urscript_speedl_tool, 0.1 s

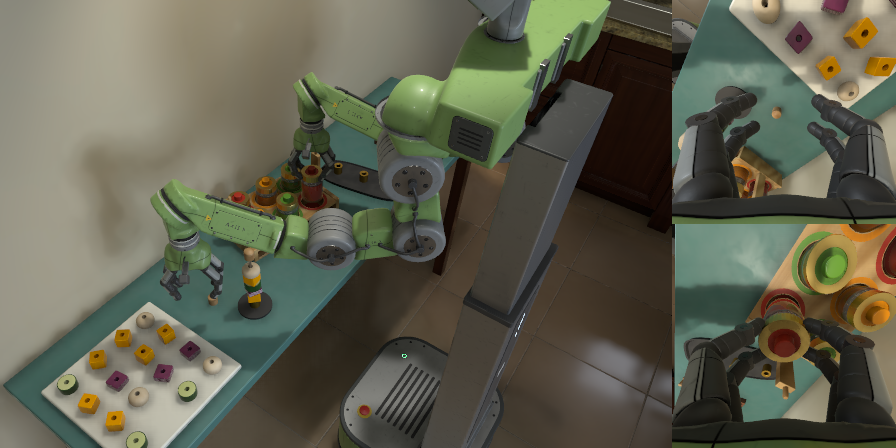R -39 992 1201, 0 100 1, -99 0 13, 39, tips 20 -27 144, 18 28 145, -18 27 145, -18 -27 144. L -281 992 796, 0 100 0, -100 0 -8, 60, tips 19 38 147, 18 -38 147, -18 -38 146, -18 38 147. Base. Camera 1131, 2 70 71, 100 -3 0

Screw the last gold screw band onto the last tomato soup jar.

speedl(in_tool([0.004, -0.002, 0.081, 0.01, 0.08, 0.00]), a=5) # right
rq_move(206) # right
set_thumb([0.000, 0.000, 0.000]) # right
set_index([0.000, 0.000, 0.000]) # right
set_middle([0.000, 0.000, 0.000]) # right
set_ring([0.000, 0.000, 0.000]) # right
speedl(in_tool([0.000, 0.000, 0.000, 0.00, 0.00, 0.00]), a=5) # left
rq_move(133) # left
set_thumb([0.000, 0.000, 0.000]) # left
set_index([0.000, 0.000, 0.000]) # left
set_middle([0.000, 0.000, 0.000]) # left
set_ring([0.000, 0.000, 0.000]) # left
set_base([0.000, 0.000, 0.00])
